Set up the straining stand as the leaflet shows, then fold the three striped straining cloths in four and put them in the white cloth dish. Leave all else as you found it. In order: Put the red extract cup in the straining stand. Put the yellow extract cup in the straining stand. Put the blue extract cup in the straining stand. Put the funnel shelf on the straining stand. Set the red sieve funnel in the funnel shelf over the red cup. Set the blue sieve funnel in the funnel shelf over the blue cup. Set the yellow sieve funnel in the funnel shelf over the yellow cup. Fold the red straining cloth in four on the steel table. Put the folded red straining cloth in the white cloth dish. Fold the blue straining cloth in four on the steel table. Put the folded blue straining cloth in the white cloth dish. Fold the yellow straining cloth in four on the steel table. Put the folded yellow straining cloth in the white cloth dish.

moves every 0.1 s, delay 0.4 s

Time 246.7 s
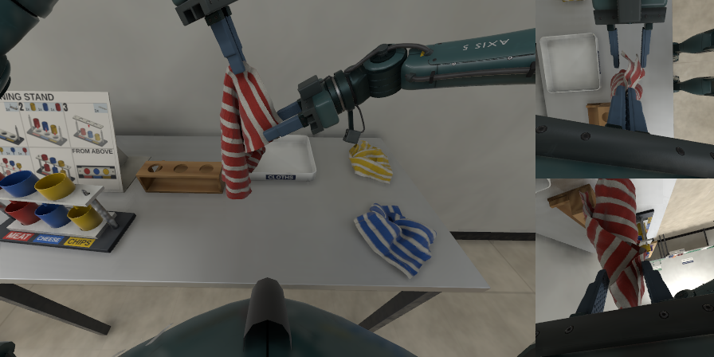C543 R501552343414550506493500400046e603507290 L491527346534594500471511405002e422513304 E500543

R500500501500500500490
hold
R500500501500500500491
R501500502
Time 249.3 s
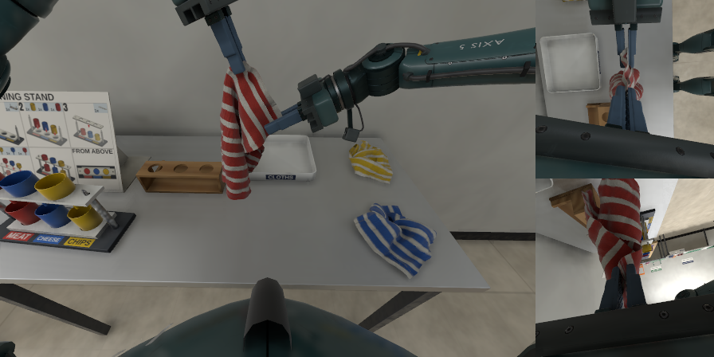C543 R502552345414550506493500400007e602508291 L491527346534594500471511405002e422513304 E500543

hold
hold
R500500500500500500495
hold
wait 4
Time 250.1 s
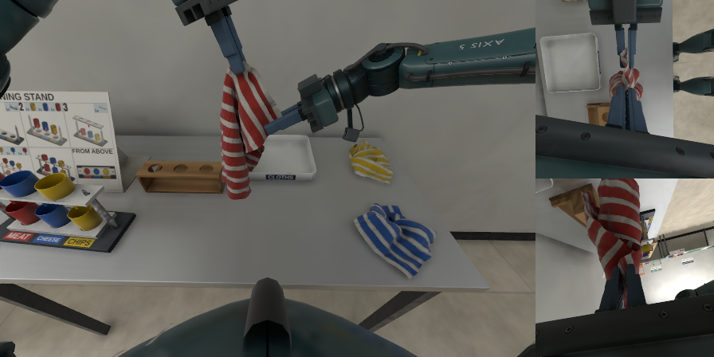C543 R502552345414550506493500400005e602508291 L491527346534594500471511405002e422513304 E500543

hold
hold
hold
hold
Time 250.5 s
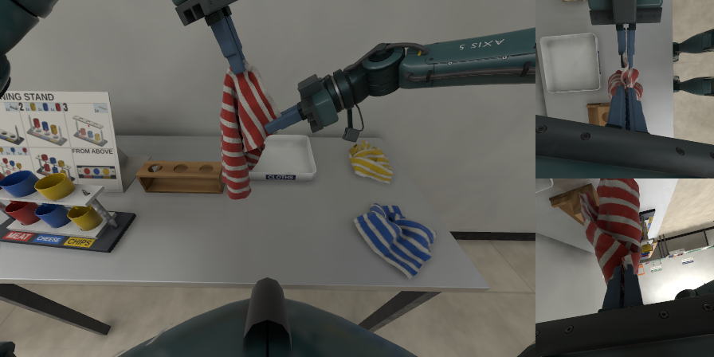C543 R502552345414550506493500400002e602508291 L491527346534594500471511405002e422513304 E500543

R501500501501500499500 L500500501500499499500
R502499501501500497500 L501501502
R504499502501500496500 L501502502500499498500
R505499503501499494500 L501502502500498497500
R507498504501499492500 L501502503500498496500
R508497505501499491500 L502502504500498495500
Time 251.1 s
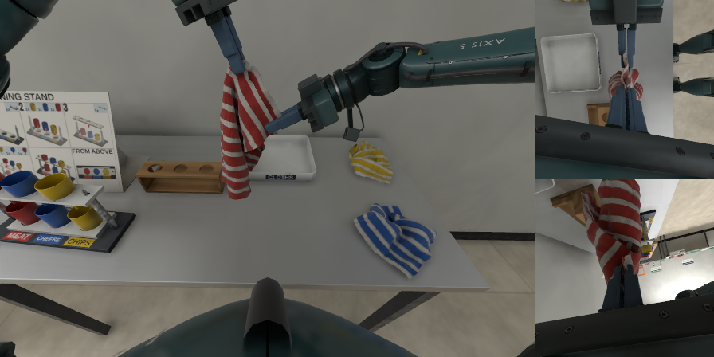C543 R502552345414551506493500400002e602507291 L491527346535594501472511405002e422513304 E500543

R509497506501499490500 L502502505500497494500
R511497507502499488500 L502503506501497494500
R512496507502499487500e490489498 L502504506501497494500
R513496507502499486500e492493500 L503503507500496493500
